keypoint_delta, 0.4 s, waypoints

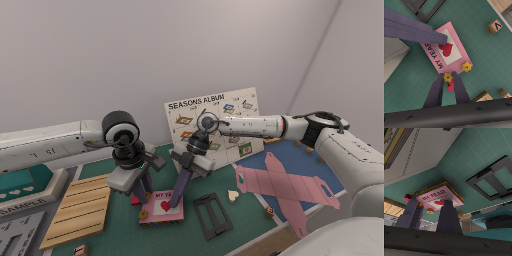R -53 415 197, -39 76 -53, 81 0 -59, 0. L -146 417 220, 0 100 0, -28 0 -96, 23. Base. Head -26 36. Camera 1263, 0 58 81, 100 0 0

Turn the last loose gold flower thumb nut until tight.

R500507499497503505505502499 L501501501478500527522500470 B500500500
